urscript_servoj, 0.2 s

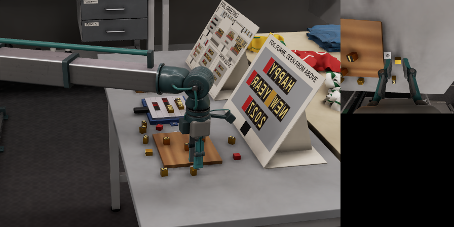R joints 28 91 217 229 0 -91 147, 849 -427 44, 0 0 -100, 9 -100 0, 27. Torso joints 561. Base. Camera 482 -1742 808, 20 89 -42, 98 -21 2
servoj([0.4912, 1.5937, 0.217, 0.229, 0.0018, -1.5947, 2.5630])
rq_move(183)
set_torso([0.561])
set_base([0.000, 0.000, 0.0000])

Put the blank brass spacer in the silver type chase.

servoj([0.4917, 1.5881, 0.217, 0.229, 0.0018, -1.5893, 2.5667])
